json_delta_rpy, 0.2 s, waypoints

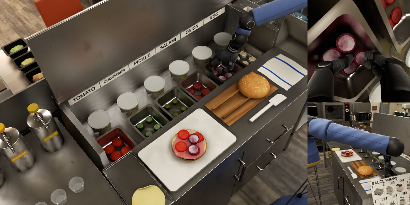R 813 -361 37, 33 15 -93, 84 40 36, 29, tips 0 -27 176, 15 25 178, -15 25 178. Base. Camera 338 897 1369, 39 -51 -77, -84 -53 -7

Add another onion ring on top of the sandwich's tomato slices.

{"arm": {"position": {"x": 4.2, "y": -1.9, "z": 0.6}, "rotation": {"roll": 1.0, "pitch": -2.5, "yaw": 0.0}, "grip": 0.17, "thumb": {"thumb_x": 0.0, "thumb_y": 1.2, "thumb_z": 0.0}, "index": {"index_x": 0.0, "index_y": -2.0, "index_z": 0.0}, "middle": {"middle_x": 0.0, "middle_y": -3.0, "middle_z": 0.0}}}
